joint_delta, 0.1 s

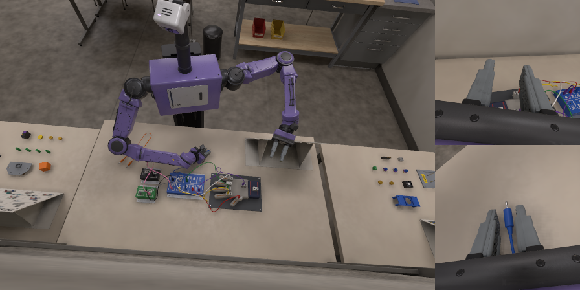R joints 51 32 93 104 85 64 -88, 288 67 818, -46 64 -62, 81 58 0, 24. L joints 68 107 106 123 -16 -20 116, 514 351 1118, 81 -54 -24, -55 -83 0, 36. Torso joints 766. Base. Camera 837 -43 1960, -45 14 -88, 20 98 6

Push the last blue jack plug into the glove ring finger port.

R499499500498500500499476 L500499501499500500501500 B500500500
